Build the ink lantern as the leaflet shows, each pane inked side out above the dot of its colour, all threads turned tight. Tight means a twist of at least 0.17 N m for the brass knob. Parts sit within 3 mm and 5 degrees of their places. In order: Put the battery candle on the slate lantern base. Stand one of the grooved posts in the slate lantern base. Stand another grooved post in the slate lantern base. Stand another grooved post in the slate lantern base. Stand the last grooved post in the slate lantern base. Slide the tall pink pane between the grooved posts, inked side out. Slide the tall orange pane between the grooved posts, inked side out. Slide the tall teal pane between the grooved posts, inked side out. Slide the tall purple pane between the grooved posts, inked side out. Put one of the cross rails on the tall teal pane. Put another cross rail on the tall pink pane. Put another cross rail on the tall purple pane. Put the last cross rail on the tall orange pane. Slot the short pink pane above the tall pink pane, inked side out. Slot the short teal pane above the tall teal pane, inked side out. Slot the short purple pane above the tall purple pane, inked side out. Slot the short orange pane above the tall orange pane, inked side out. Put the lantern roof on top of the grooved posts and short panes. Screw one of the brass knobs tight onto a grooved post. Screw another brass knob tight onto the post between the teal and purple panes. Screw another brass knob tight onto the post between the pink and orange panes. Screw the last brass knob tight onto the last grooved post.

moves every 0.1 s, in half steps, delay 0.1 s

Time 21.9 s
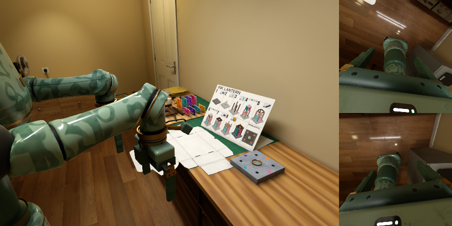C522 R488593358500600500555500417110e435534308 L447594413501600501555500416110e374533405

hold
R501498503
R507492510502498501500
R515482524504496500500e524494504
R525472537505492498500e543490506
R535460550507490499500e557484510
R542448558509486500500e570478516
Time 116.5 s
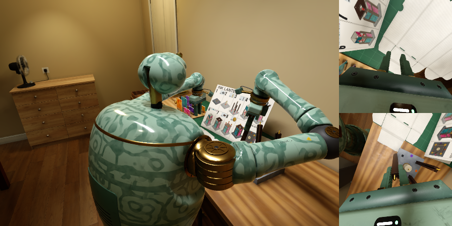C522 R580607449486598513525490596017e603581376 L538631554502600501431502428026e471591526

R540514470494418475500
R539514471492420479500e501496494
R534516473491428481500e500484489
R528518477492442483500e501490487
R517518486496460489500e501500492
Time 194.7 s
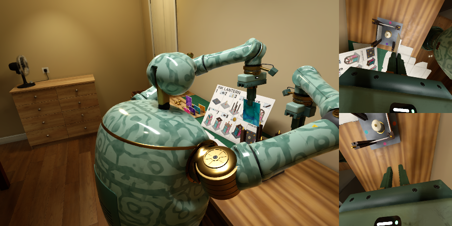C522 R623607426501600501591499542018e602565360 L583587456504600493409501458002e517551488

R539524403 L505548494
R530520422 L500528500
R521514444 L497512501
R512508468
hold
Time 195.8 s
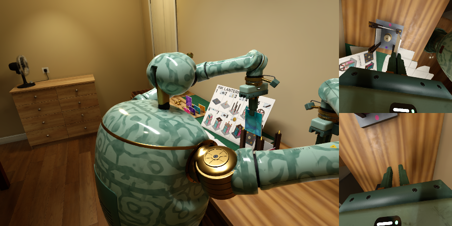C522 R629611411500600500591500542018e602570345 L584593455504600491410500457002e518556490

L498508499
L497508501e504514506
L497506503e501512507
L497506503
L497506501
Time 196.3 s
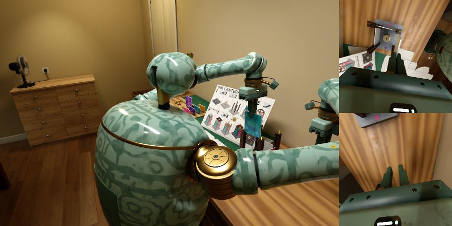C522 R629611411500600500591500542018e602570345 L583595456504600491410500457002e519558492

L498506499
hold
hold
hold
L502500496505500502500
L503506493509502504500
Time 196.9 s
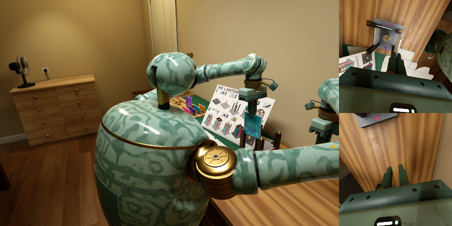C522 R629611411500600500591500542018e602570345 L583596456504600492410500457002e519559491

L502520490512502503500
L501538492510500502500
L500560496
L499576497
L500582500
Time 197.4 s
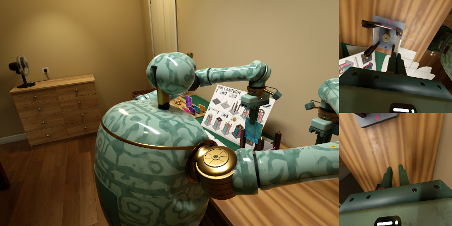C522 R629611411500600500591500542018e602570345 L584608454501600499410501457002e522565490

L501580498
L499580497
L499580497
L498572499
L498560499
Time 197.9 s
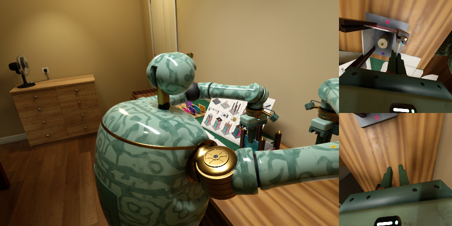C522 R629611411500600500591500542018e602570345 L585630454501600499410501457002e523578493

L499540497
L499522497
hold
hold
hold
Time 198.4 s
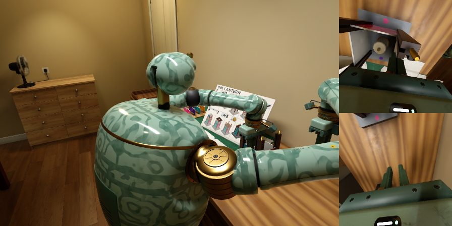C522 R629611411500600500591500542018e602570345 L584636454501600499410501457002e523582493

L501500498498500499513
hold
hold
hold
L497480501500500500511
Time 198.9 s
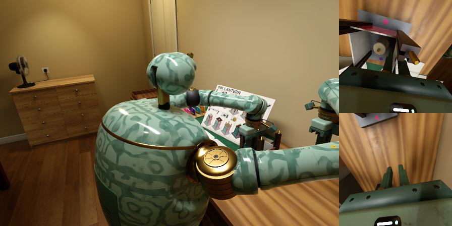C522 R629611411500600500591500542018e602570345 L585636453502600498410501457015e523582493

L498450499
R491494520 L498418499
R477488556 L500396500
R465484589 L498386504
R460482605e494472587 L494390504
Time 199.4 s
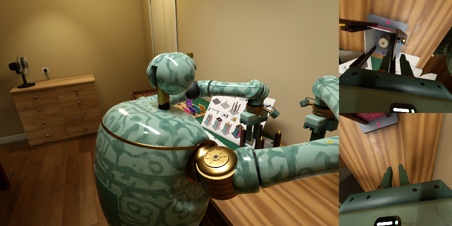C522 R625610422500600500591500542018e602567354 L584614454502600499410501457026e522568492

R458480610501502498500 L480412511
R458478610 L461448524
R456480614 L438490540
R456480614 L419524554499498502500
R458482608 L408544560501498503500
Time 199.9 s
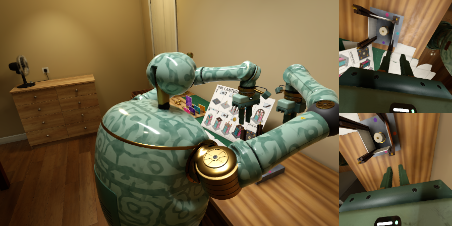C522 R615605451501600499591500541018e596561382 L572604461502600498410501457026e512561502

R461482603 L403550562
R467484584 L403550560499498502500
R478488560 L403550562499498502500
R487494534 L403550560
L404552558501498503500e405544556
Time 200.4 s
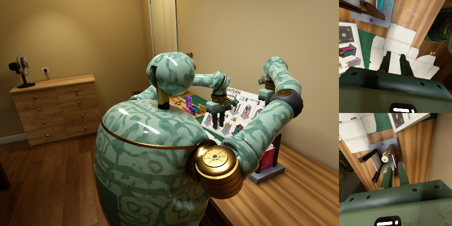C522 R607601471501600499591500541018e584561403 L548617478502600499410502456026e490569523

R499498502 L403552560e400546548
L403550562e393542538
L406548559e391540528
L410546554501498503500
L425540545
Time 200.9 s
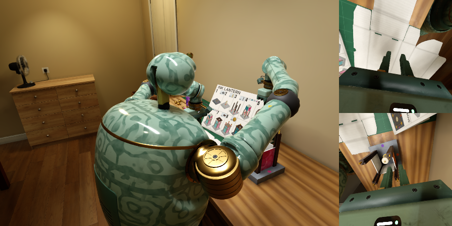C522 R607601471501600500591499541018e584562404 L523630494502600500411501454026e461580533

L449528532
L470518517
L486506507
hold
L498500499500500500500
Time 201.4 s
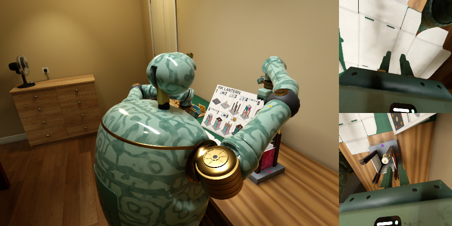C522 R607601471501600500591499541018e584561404 L516634499501600500411501454026e452583533

hold
hold
B499501500
L501498498 B496505500
B492512500
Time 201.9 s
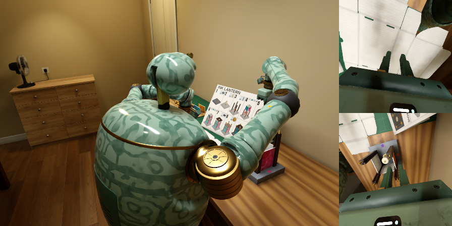C522 R607602471501600500591499541018e583562404 L515634499501600500411501454026e451583533

B488519500
B483524500
B480529501
B477534501
B474537500
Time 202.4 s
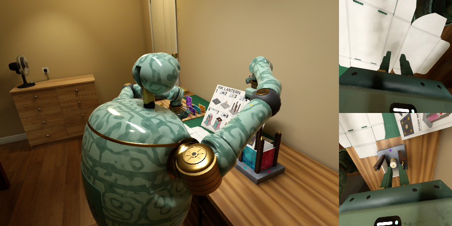C522 R591601477501600500591499541018e568561410 L499634504501600500411501454026e435583539

B473539500
B472541501
B471542501
B472541501
B474538501
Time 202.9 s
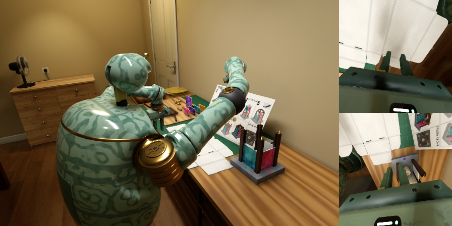C522 R565601486501600500591499542018e543562419 L474634513501600500411501454026e410583547

B476535501
B478531500
B481527500
B485522501
B489516500
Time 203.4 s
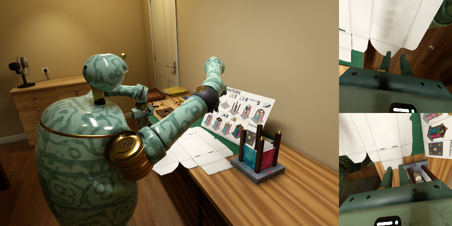C522 R547601493501600500591499542018e525561425 L456634520501600500411501454026e392583553

B494509500
B498504500
B502506500
B504514500
B506524501
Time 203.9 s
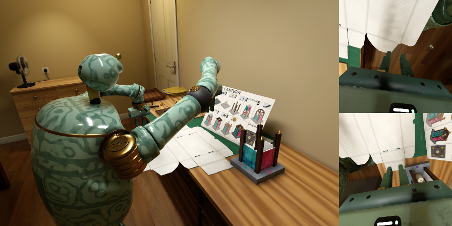C522 R544601495501600500591499542018e521561429 L453634523501600500411501454026e388583557

B508532501
B511540500
B513547500
B514553500
B515559501
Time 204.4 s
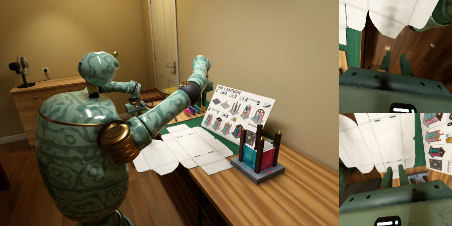C522 R535601518501600500591499542018e513562450 L444634545501600500412501453026e379583579

B516563501
B517566501
B517568501
B518569501
B518568501
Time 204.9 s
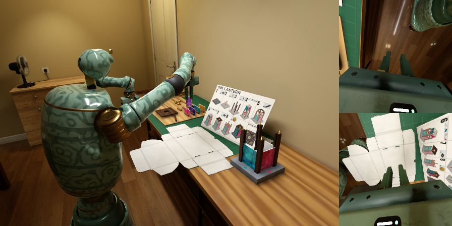C522 R521601552501600500591499542018e499562484 L429634579501600500412501453026e365583612

B517567500
B516564500
B515560501
B514554501
B513548501
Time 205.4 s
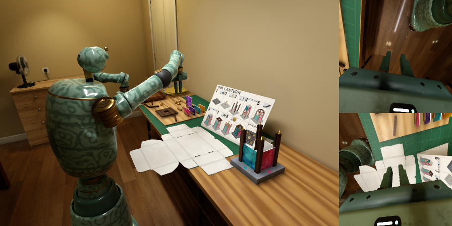C522 R508601584501600500591499542018e486561516 L416634611501600500412501453026e352583644

B511541500
B508533500
B506525500
B504516501
hold
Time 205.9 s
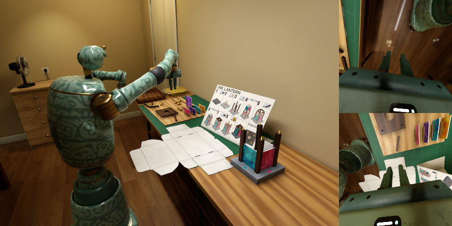C522 R501601600501600500590499543018e480561532 L409634626501600500412501453026e345583659

B501502500
B503501500
B505502500
B507503500
B509505500
